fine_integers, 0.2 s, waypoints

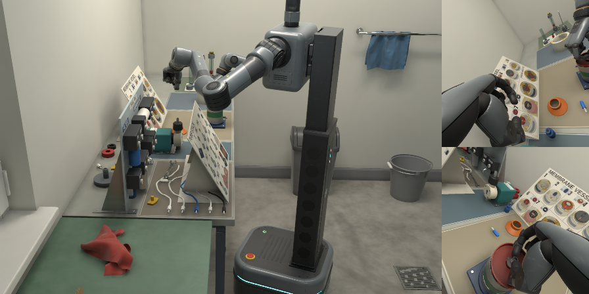R 467 -176 133, -13 8 -99, 67 75 -3, 1, tips 17 32 107, 25 56 109, 6 44 65, -14 42 58. L 540 137 284, 12 -10 -99, -75 65 -15, 11, tips 17 -27 108, 26 -66 110, 6 -43 75, -13 -40 66. Base. Camera -447 2035 949, 34 -85 -41, -93 -37 1
46694,-17640,13271,-10703,-27972,-426,91,1678,3242,10726,2473,5570,10883,560,4397,6515,-1350,4248,5762,53969,13655,28418,-12750,27874,-2105,1141,1730,-2689,10781,2569,-6613,10955,560,-4346,7474,-1313,-4038,6631,0,0,0

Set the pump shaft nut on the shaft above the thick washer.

46701,-17684,13069,-10712,-28002,-585,89,1805,3579,10619,2476,5121,10620,560,4398,6506,-1327,4156,5845,53992,13699,28350,-12710,27871,-2052,1218,1737,-2696,10782,2613,-6616,10953,560,-4348,7486,-1334,-4046,6474,6,1,-2
